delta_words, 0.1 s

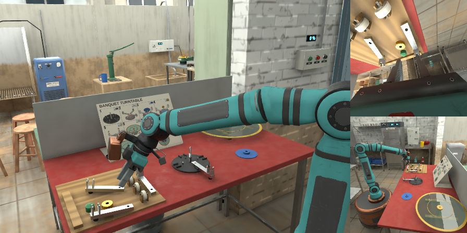R -200 499 858, -57 81 -16, 28 1 -96, 37. Camera 626, -1 30 95, 100 3 0

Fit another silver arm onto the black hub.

R left 39 down 3 near 32 ccw 10 tipright 1
